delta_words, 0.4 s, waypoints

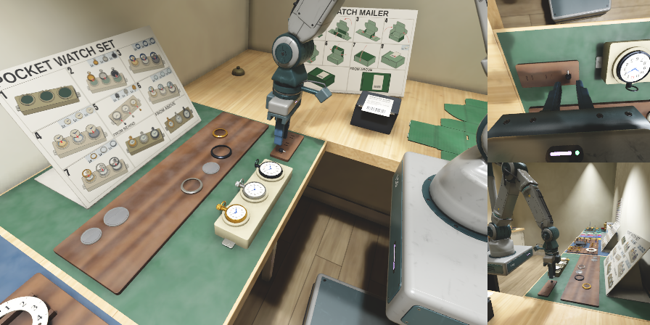R 105 412 604, -1 100 0, -46 -1 -89, 25. Base. Camera 468, 1 64 77, 100 -2 0

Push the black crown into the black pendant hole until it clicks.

R left 2 down 34 cw 2 B500500500
